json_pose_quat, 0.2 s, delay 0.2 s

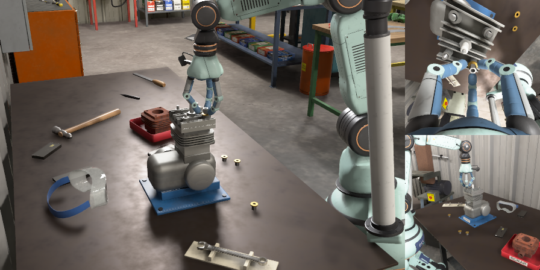R 374 146 265, 0 0 -100, -83 -56 0, 24, tips 0 -20 146, 17 10 146, -18 10 146. Base. Camera -22 1242 711, 32 -86 -41, -94 -34 0
{"arm": {"position": [0.374, 0.146, 0.265], "rotation": [0.000, -0.882, 0.471, 0.000], "gripper": 0.024, "thumb": [0.000, -0.020, 0.146], "index": [0.017, 0.010, 0.146], "middle": [-0.018, 0.010, 0.146]}, "base": [0.000, 0.000, 0.000]}

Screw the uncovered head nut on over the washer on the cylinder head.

{"arm": {"position": [0.373, 0.146, 0.271], "rotation": [0.000, -0.976, 0.219, 0.000], "gripper": 0.025, "index": [0.018, 0.010, 0.146], "middle": [-0.018, 0.010, 0.145]}}
